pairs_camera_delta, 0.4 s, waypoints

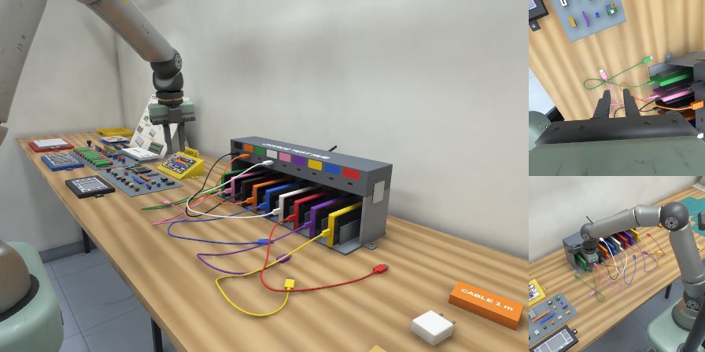R -242 -78 915, 1 93 37, 89 -18 41, 23. Base. Camera 344, 1 -96 -28

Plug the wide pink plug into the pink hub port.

position x=-39 y=+2 z=-6 rotation rx=-5.6 ry=-18.5 rz=-5.2 | base forward=+0 left=+0 turn_left=+0.0
